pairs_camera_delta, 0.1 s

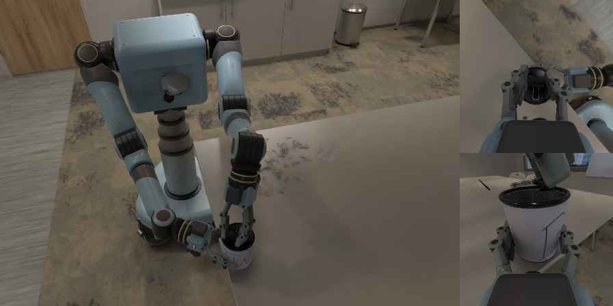R 29 265 920, 93 29 -21, -35 63 -69, 78. L 8 207 848, -15 96 24, -88 -24 41, 32. Camera 1614, -2 -74 -67

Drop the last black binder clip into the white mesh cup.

R: position x=+0 y=+0 z=+0 rotation rx=-0.1 ry=+0.0 rz=+0.0 grip=-8 | L: position x=+0 y=+0 z=+0 rotation rx=+0.1 ry=+0.1 rz=-0.1 grip=+39
